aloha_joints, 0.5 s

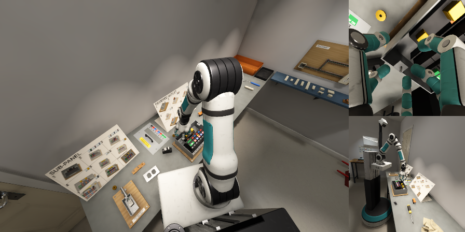R joints 0 26 129 0 25 157, 455 -1 144, 0 0 -100, -92 -38 0, 56, tips 0 -55 147, 39 -13 146, 9 12 137, -23 32 147, -37 -12 147. Torso joints 830. Base. Camera 17 169 921, 62 -15 -77, -23 -97 0
[0.003, 0.453, 2.259, -0.001, 0.428, 2.745, 0.36, 0.000, -0.055, 0.147, 0.039, -0.013, 0.146, 0.009, 0.012, 0.137, -0.023, 0.032, 0.147, -0.037, -0.012, 0.147, 0.830, 0.000, 0.000, 0.000]

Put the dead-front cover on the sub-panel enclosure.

[-0.149, 0.471, 2.200, -0.070, 0.455, 2.093, 0.37, 0.000, -0.043, 0.147, 0.040, -0.013, 0.146, 0.024, 0.034, 0.146, -0.024, 0.034, 0.147, -0.040, -0.013, 0.147, 0.830, 0.000, 0.000, 0.001]
